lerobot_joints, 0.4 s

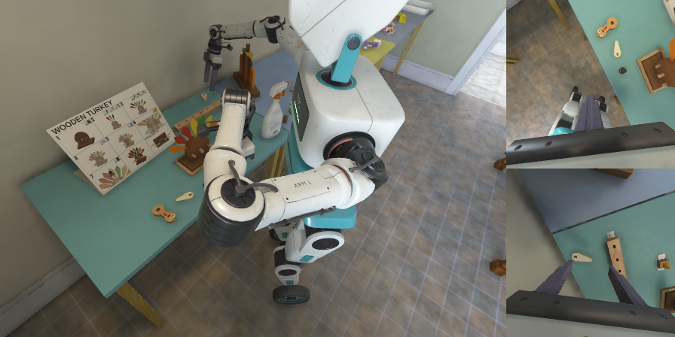R joints 96 70 -119 49 -60 67 128, 477 -631 97, 19 13 -97, -40 91 4, 87. L joints 107 31 -94 126 -76 85 -57, 317 84 224, 0 0 -100, 50 -87 0, 0. Torso joints 401. Base. Camera 306 578 820, -6 -65 -75, -100 1 7
{"right_j1.pos": 95.8, "right_j2.pos": 70.1, "right_j3.pos": -119.5, "right_j4.pos": 48.9, "right_j5.pos": -59.9, "right_j6.pos": 66.9, "right_j7.pos": 127.8, "right_grip.pos": 68, "left_j1.pos": 106.7, "left_j2.pos": 31.1, "left_j3.pos": -94.4, "left_j4.pos": 125.7, "left_j5.pos": -76.1, "left_j6.pos": 85.2, "left_j7.pos": -56.7, "left_grip.pos": 0, "t1.pos": 400.6, "forward.pos": 0.0, "left.pos": 0.0, "turn_left.pos": 0.0}

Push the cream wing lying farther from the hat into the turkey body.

{"right_j1.pos": 84.5, "right_j2.pos": 65.2, "right_j3.pos": -117.3, "right_j4.pos": 40.5, "right_j5.pos": -52.2, "right_j6.pos": 57.4, "right_j7.pos": 128.1, "right_grip.pos": 68, "left_j1.pos": 106.7, "left_j2.pos": 31.1, "left_j3.pos": -94.4, "left_j4.pos": 125.7, "left_j5.pos": -76.1, "left_j6.pos": 85.2, "left_j7.pos": -56.7, "left_grip.pos": 0, "t1.pos": 400.6, "forward.pos": -0.1, "left.pos": -0.1, "turn_left.pos": 0.0}
